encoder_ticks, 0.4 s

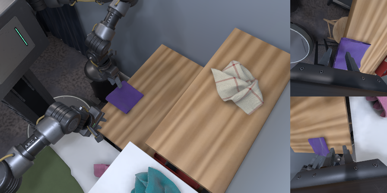R joints 88 20 -91 105 -68 -4 5, 504 -32 908, 7 36 -93, -19 -91 -37, 26. L joints 94 29 -123 133 -63 -39 87, 431 203 825, 35 -7 -93, 92 -18 36, 44. Torso joints 706. Base. Camera 858 -269 1842, -23 41 -88, 90 44 -3
3051,2280,1015,3240,1278,2004,2101,26,3121,2379,650,3560,1332,1610,3040,44,706,0,0,2048

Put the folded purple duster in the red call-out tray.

3052,2280,1015,3240,1278,2005,2102,26,3074,2304,571,3614,1266,1345,3215,44,705,0,0,2048
